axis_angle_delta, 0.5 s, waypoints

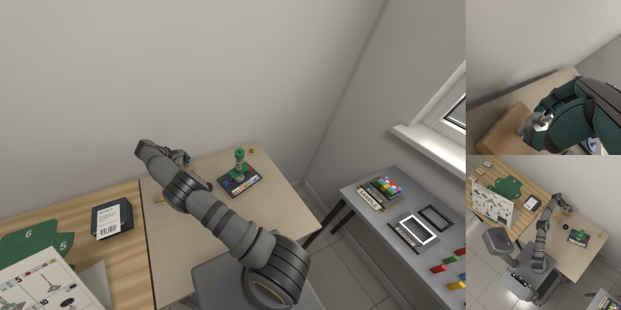R 618 118 74, 3 -3 -100, 31 -95 4, 22, tips 13 21 104, 18 56 106, 3 56 105. Base. Camera 13 128 750, 62 -27 -74, -40 -92 0

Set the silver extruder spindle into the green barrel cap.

position: 0.0 0.0 2.2; rotation: -0.11 -0.03 0.99 0.2; gripper: 0.5; thumb: 0.1 1.1 -0.3; index: -0.1 -0.8 -0.2; middle: 0.0 -0.2 -0.1
base: 0.0 0.0 0.0
